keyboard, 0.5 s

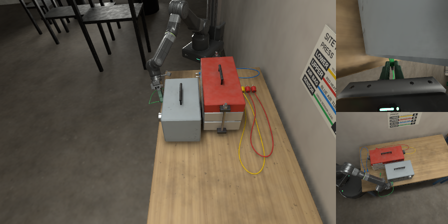R -130 881 922, 18 75 -64, -5 -65 -76, 12. Base. Camera 1800, -8 73 68, 99 10 0

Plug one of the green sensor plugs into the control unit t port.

> a6 x12 B 0 0 0.1
